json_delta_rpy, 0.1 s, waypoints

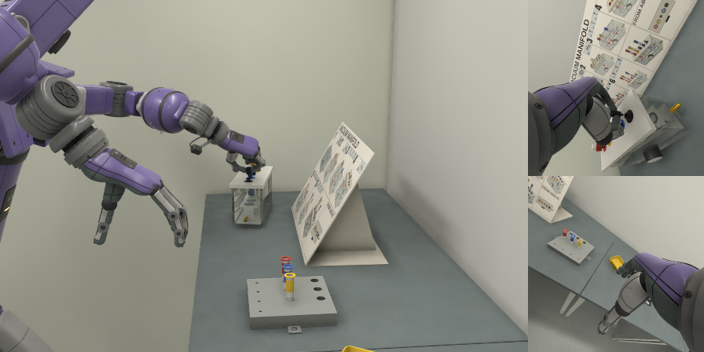R 362 -323 240, 0 0 -100, 100 0 0, 96, tips 15 -12 123, 21 106 124, 4 106 125, -13 107 122. L 546 382 150, 18 50 -85, -98 20 -9, 2, tips 18 -34 106, 18 -57 108, 6 -44 69, -10 -41 61. Base. Camera 504 -1114 537, 5 96 -26, 100 -6 -2

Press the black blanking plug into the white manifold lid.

{"right": {"position": {"x": 0.1, "y": 0.0, "z": -0.1}}, "left": {"position": {"x": 0.4, "y": -0.5, "z": -1.2}, "rotation": {"roll": 0.1, "pitch": -0.1, "yaw": 0.0}, "grip": 0.00, "thumb": {"thumb_x": 0.0, "thumb_y": -1.5, "thumb_z": -1.5}, "index": {"index_x": 0.0, "index_y": 2.1, "index_z": -1.2}, "middle": {"middle_x": -0.1, "middle_y": 0.0, "middle_z": 0.4}, "ring": {"ring_x": 0.0, "ring_y": 0.8, "ring_z": 0.7}}, "base": {"forward": 0.7, "left": -0.5, "turn_left": 0.0}}
